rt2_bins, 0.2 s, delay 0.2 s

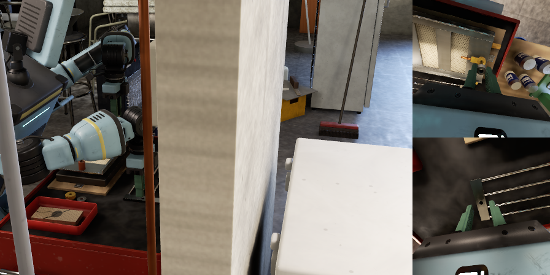R 584 -181 39, 0 0 -100, -1 100 0, 36. L 375 164 116, -1 -1 -100, 0 100 -1, 19. Base. Camera 1052 -1462 798, -20 89 -40, 98 22 1

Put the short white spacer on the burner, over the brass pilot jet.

0 128 128 128 128 128 128 171 128 129 126 128 128 128 222 128 128 128
